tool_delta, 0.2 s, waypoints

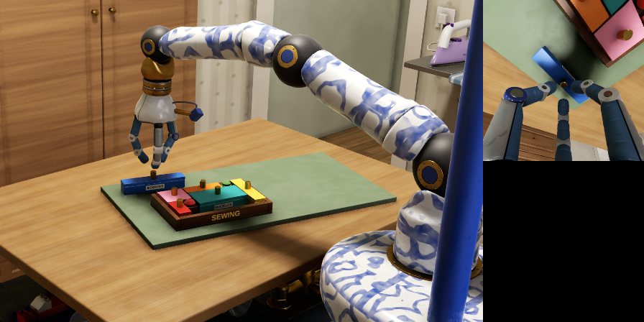R -159 636 1611, -4 100 1, -72 -2 -69, 25, tips 0 -20 146, 18 10 147, -18 10 147. Base. Camera 720, 2 37 93, 100 -4 0

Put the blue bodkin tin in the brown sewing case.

R498499503500499499499t500500501i500500500m500500500 B500500500
